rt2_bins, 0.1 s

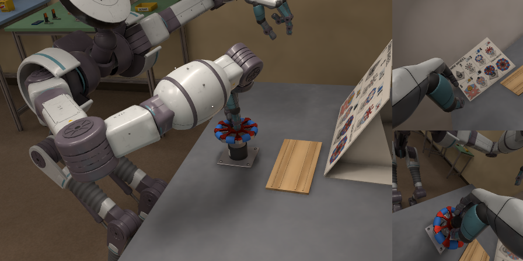R 614 11 138, 2 0 -100, -59 81 -1, 42, tips 22 27 153, 34 89 154, 9 89 154. L 639 329 303, 32 7 -94, -95 0 -32, 22, tips 21 -29 153, 22 -87 155, 9 -55 92. Camera 1196 -1034 815, -49 71 -50, 85 50 -13

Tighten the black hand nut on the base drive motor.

0 128 129 128 127 129 165 166 128 128 128 128 128 128 128 128 128 128 128 128 128 128 128 207 128 128 128 128 128 128 128 128 128
